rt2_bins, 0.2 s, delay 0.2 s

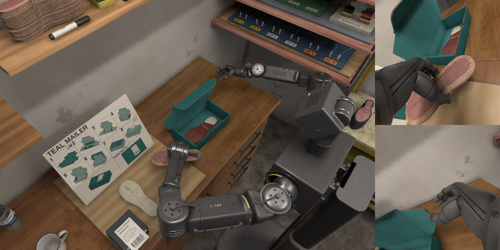R 632 -297 1096, 34 88 -34, 93 -36 0, 28, tips 13 19 104, 17 59 105, 4 59 105, -11 60 102, -23 62 92. L 498 156 1016, -1 1 -100, -71 71 2, 55, tips 13 -1 105, 18 -67 105, 3 -71 105, -10 -74 102, -23 -66 92. Base. Camera 60 637 2082, 39 -47 -79, -76 -65 1

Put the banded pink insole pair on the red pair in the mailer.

0 128 128 128 128 128 128 169 128 128 128 128 128 128 128 128 128 128 128 128 128 128 128 136 85 128 128 129 156 126 128 128 128 128 128 128 128 128 128 128 128 128 128 128 128 128 128 128
